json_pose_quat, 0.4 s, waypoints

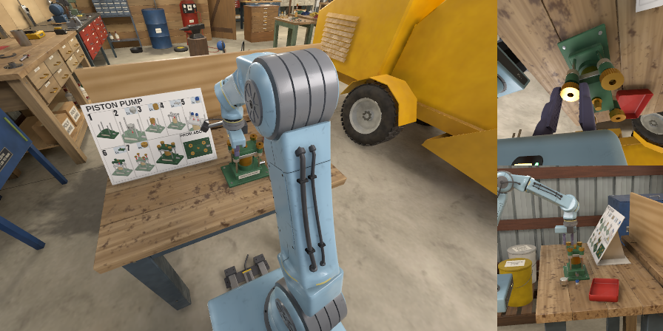R 528 -4 155, 0 0 -100, 99 -13 0, 26. Base. Camera 17 153 572, 67 -28 -69, -38 -92 0
{"arm": {"position": [0.528, -0.004, 0.155], "rotation": [0.000, -0.752, -0.659, -0.002], "gripper": 0.026}, "base": [0.000, 0.000, 0.000]}

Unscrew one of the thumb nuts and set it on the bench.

{"arm": {"position": [0.524, 0.006, 0.157], "rotation": [0.000, -0.403, -0.915, 0.000], "gripper": 0.018}}
